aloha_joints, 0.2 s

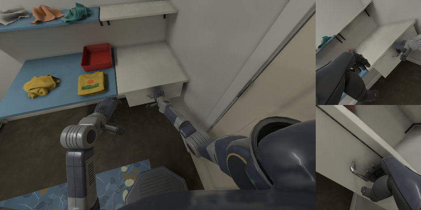R joints 4 28 -22 40 -53 -12 70, 674 -158 666, 43 0 -90, 90 -1 43, 22, tips 15 29 124, 21 64 126, 4 66 125, -13 65 122, -27 67 109. L joints -22 -1 9 128 6 -70 -6, 437 84 922, 32 -12 -94, -88 32 -34, 63, tips 14 -8 124, 21 -85 126, 4 -86 125, -13 -86 122, -27 -88 109. Torso joints 557. Base. Head -15 55. Camera 100 -27 1408, 55 -14 -82, -26 -97 -1
[-0.386, -0.021, 0.158, 2.243, 0.113, -1.228, -0.098, 0.65, 0.014, -0.008, 0.124, 0.021, -0.085, 0.126, 0.004, -0.086, 0.125, -0.013, -0.086, 0.122, -0.027, -0.088, 0.109, 0.070, 0.495, -0.390, 0.698, -0.931, -0.207, 1.213, 0.23, 0.015, 0.029, 0.124, 0.021, 0.064, 0.126, 0.004, 0.066, 0.125, -0.013, 0.065, 0.122, -0.027, 0.067, 0.109, 0.557, 0.000, 0.000, 0.000, -0.261, 0.961]

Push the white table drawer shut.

[-0.386, -0.021, 0.158, 2.241, 0.113, -1.227, -0.098, 0.65, 0.015, -0.008, 0.124, 0.021, -0.085, 0.125, 0.004, -0.086, 0.125, -0.013, -0.086, 0.122, -0.027, -0.088, 0.109, 0.090, 0.507, -0.431, 0.706, -0.838, -0.218, 1.148, 0.29, 0.014, 0.029, 0.124, 0.021, 0.064, 0.126, 0.004, 0.077, 0.126, -0.012, 0.065, 0.122, -0.027, 0.068, 0.109, 0.557, 0.000, 0.000, 0.000, -0.261, 0.961]
